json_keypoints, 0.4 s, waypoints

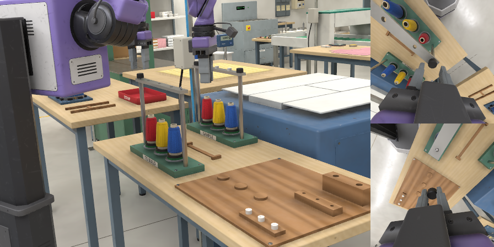R 395 -292 305, 0 -1 -100, 95 31 -1, 24. L 526 85 311, 0 0 -100, -15 99 0, 40. Base. Camera -784 -1088 534, 77 58 -25, 59 -81 -6
{"right": {"points": [395.4, -290.7, 424.6, 374.1, -298.6, 304.7, 416.0, -285.2, 304.5]}, "left": {"points": [526.0, 84.9, 430.9, 521.6, 114.1, 310.8, 530.7, 55.3, 310.9]}, "base": [0.0, 0.0, 0.000]}

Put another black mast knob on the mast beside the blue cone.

{"right": {"points": [395.4, -209.0, 450.2, 388.2, -215.9, 330.2, 402.6, -202.1, 330.2]}, "left": {"points": [526.0, 84.7, 430.9, 521.6, 113.9, 310.8, 530.6, 55.1, 310.9]}, "base": [-0.2, 0.0, 0.000]}
